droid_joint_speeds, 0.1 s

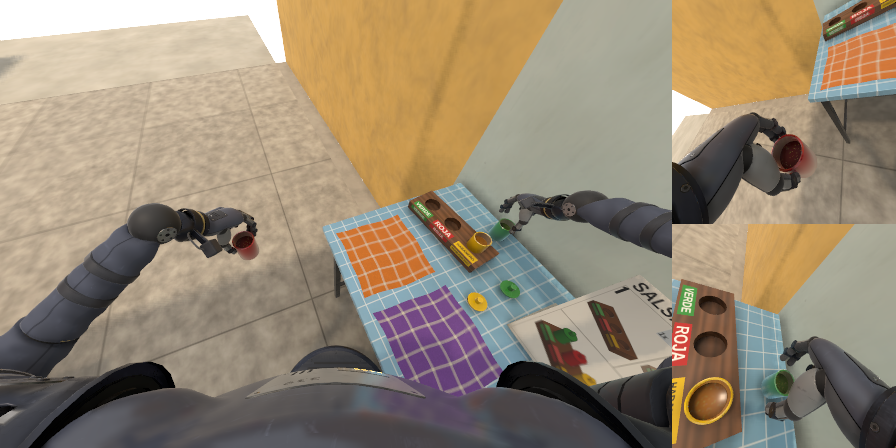R joints 80 74 -113 74 85 -22 17, 547 -559 134, 0 0 -100, 99 -14 0, 68, tips 15 5 125, 24 88 126, 6 88 126, -10 40 66, -21 39 59. L joints 3 54 -12 128 51 -69 9, 430 250 202, 0 0 -100, -87 50 0, 48, tips 15 -14 124, 24 -78 125, 7 -75 125, -10 -42 56, -22 -42 51. Torso joints 818. Base. Head 0 55. Camera 122 0 719, 57 0 -82, 0 -100 0

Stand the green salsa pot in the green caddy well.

[-0.29, -0.39, 0.11, -0.82, 0.47, 0.04, -0.07, 0.30, 0.000, 0.000, 0.000, 0.000, 0.000, 0.000, 0.000, 0.000, 0.000, 0.000, 0.000, 0.000, 0.000, 0.000, 0.000, 0.00, 0.00, 0.00, 0.01, 0.00, 0.00, 0.00, 0.66, 0.000, 0.000, 0.000, 0.000, 0.000, 0.000, 0.000, 0.000, 0.000, 0.000, 0.000, 0.000, 0.000, 0.000, 0.000, 0.000, 0.000, 0.000, 0.00, 0.00, 0.00]
